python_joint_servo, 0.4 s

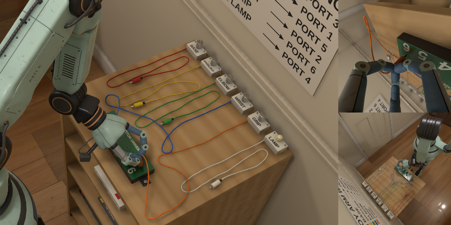R joints -23 38 142 -108 59 72, 349 -50 64, 47 -65 -59, 57 74 -36, 1, tips 0 -8 133, 6 4 131, -7 6 133. Torso joints 264. Base. Camera -89 -635 1249, 39 46 -80, 84 -53 11
arm.servo_j([-0.395, 0.668, 2.485, -1.885, 1.032, 1.255])
arm.gripper.move(0.001)
arm.move_thumb(0.000, -0.008, 0.133)
arm.move_index(0.006, 0.004, 0.131)
arm.move_middle(-0.007, 0.006, 0.133)
torso.move(0.264)
base.move(0.000, 0.000, 0.000)

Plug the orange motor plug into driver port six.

arm.servo_j([-0.393, 0.701, 2.472, -1.899, 1.038, 1.277])
arm.gripper.move(0.000)
arm.move_thumb(0.000, -0.003, 0.130)
arm.move_index(0.004, 0.002, 0.129)
arm.move_middle(-0.001, 0.000, 0.128)
